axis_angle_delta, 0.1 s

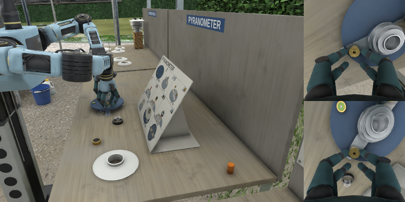R 400 -32 51, -3 6 -100, 84 53 0, 21, tips 18 -19 132, 19 19 132, -19 16 131, -19 -16 130. L 374 121 52, 0 0 -100, -47 -89 0, 29, tips 19 23 131, 19 -23 131, -19 -22 131, -19 22 131. Base. Camera 436 -1040 498, 16 90 -41, 98 -19 -3

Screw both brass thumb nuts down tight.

right position: -1.0 -0.3 -0.2; rotation: 0.15 0.05 -0.99 34.8; gripper: 0.4; thumb: 0.1 1.6 -0.7; index: 0.0 -2.3 -1.1; middle: 0.0 -1.8 -0.9; ring: 0.0 1.8 -0.8
left position: 0.0 0.0 0.0; gripper: 2.9; thumb: 0.0 0.0 0.0; index: 0.0 0.0 0.0; middle: 0.0 0.0 0.0; ring: 0.0 0.0 0.0
base: 0.0 0.0 0.0
